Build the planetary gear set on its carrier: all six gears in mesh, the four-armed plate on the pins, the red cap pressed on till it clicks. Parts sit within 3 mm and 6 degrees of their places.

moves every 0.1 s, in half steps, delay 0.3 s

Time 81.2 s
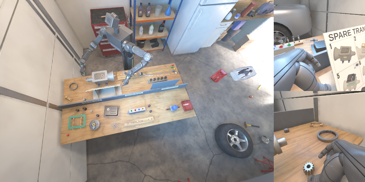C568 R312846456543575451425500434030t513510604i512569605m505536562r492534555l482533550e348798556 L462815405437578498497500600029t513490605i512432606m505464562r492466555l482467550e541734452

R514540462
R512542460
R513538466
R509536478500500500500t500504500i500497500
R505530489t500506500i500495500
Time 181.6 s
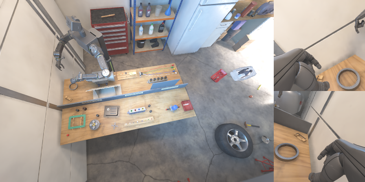C568 R247815458516594471473476407022t513515604i513564605m506536562r492534555l482533550e242786568 L308800403467593515592529526021t512484604i513437605m505464562r492466556l482467550e418767416

hold
hold
hold
R507502490501492504500 L483502501494510498500
R516506476501482509500 L468506501490520497500
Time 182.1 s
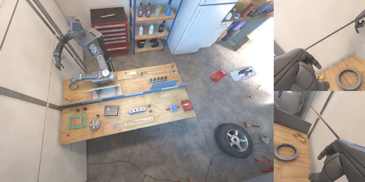C568 R247815457516594471473476407022t513515604i513564605m506536562r492534555l482533550e242787567 L308800403467593515592529527021t512484604i513437605m505464562r492466556l482467550e417767415

R524512461504472516500 L450516499485530495500
R525520451505468518500 L440526496481536494500
R529526446504464520500 L438538498479540494500
R531528447504462520500 L442546499479542494500
R531530447506460523500 L449554501478542495500
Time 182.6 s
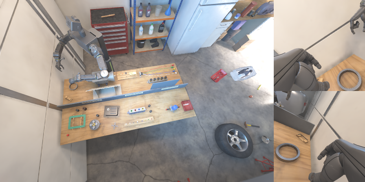C568 R248816454515595473482476405022t513515604i513564605m506536562r492534555l482533550e241788562 L303801402469594514594528517021t512484604i513437605m505464562r492466556l482467550e412769414

R530532449506460523500 L456560501476542495500
R530536451506460523500 L464566501476542495500
R530538451504462522500 L468568501477544493500
R529540453504462520500 L474572502477544493500
R529542454504462520500 L478572504477544493500
